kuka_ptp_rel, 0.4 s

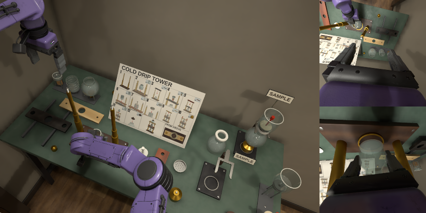R joints 91 -7 62 78 -105 -65 107, 536 135 780, 55 14 -82, -26 97 0, 71. L joints 157 9 6 71 22 -104 36, 546 274 1162, 0 0 -100, 0 100 0, 94. Torso joints 698. Base. Camera 124 -225 1729, 59 14 -79, 36 -93 11

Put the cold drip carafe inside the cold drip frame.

R: PTP_REL {A1 -1.01, A2 -0.89, A3 -0.64, A4 -2.06, A5 -0.49, A6 1.45, A7 -0.93}
R: GRIP(60.0)
L: PTP_REL {A1 -0.10, A2 0.03, A3 -0.01, A4 -0.09, A5 0.00, A6 -0.02, A7 -0.03}
